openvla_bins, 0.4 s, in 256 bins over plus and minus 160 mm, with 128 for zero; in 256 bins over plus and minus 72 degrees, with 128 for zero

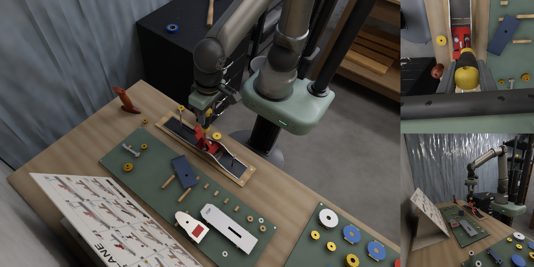R 16 -51 788, -3 58 82, -59 65 -48, 31. Base. Camera 1639, 3 -57 -82

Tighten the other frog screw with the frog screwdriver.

129 127 127 127 157 169 50 128 128 128
